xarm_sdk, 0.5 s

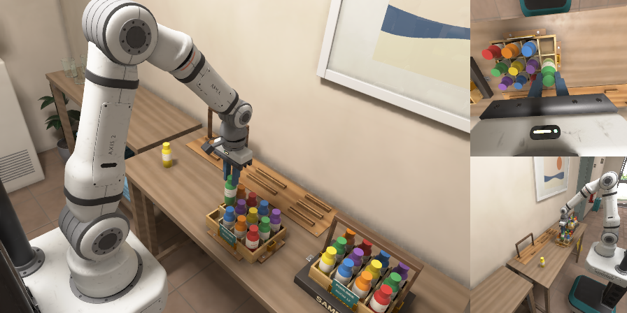R 460 1 162, 1 0 -100, -1 100 0, 23. Base. Camera -86 -542 793, 58 57 -58, 73 -69 6
arm.set_servo_cartesian([460.1, 0.8, 162.4, 179.9, 0.3, -179.2])
arm.set_gripper_position(180)
base.move(0.0, 0.0, 0.0)

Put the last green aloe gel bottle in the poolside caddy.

arm.set_servo_cartesian([461.4, 1.0, 122.4, 179.8, 0.4, -179.2])
arm.set_gripper_position(136)
